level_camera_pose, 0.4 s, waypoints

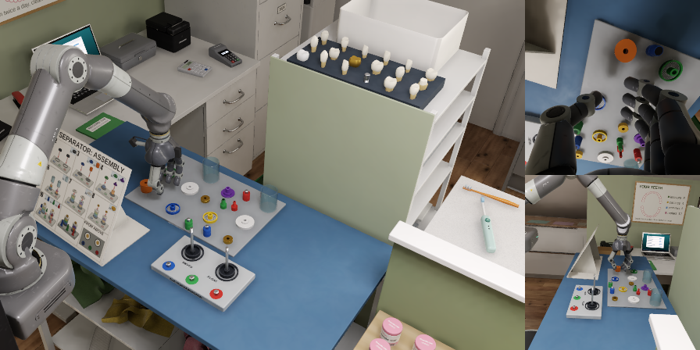R -261 1198 1419, 0 100 0, 33 0 94, 34, tips 0 -30 176, 30 28 178, 0 28 178, -30 28 178. Base. Camera 1274, 3 63 78, 100 -4 0
R435799605500600500533500594034t500500500i500500500m500500500r500500500 B500500500

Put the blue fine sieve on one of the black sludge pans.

R443799593500600500533500594034i500499500r500499500
